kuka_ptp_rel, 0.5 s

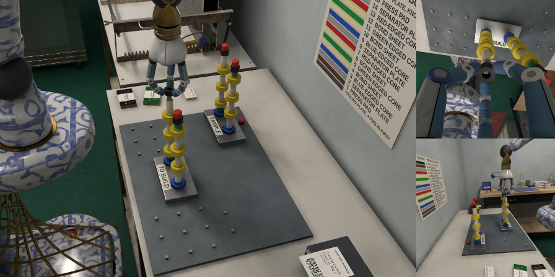R joints 42 9 39 113 -6 60 106, 433 -40 298, 0 0 -100, -28 -96 0, 20, tips 0 -17 146, 16 10 146, -16 9 146. Torso joints 508. Base. Camera 313 -898 913, 19 72 -67, 97 -22 4

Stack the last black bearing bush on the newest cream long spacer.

PTP_REL {A1 -0.53, A2 1.00, A3 -0.29, A4 1.20, A5 -0.82, A6 -1.96, A7 0.78}
GRIP(4.9)
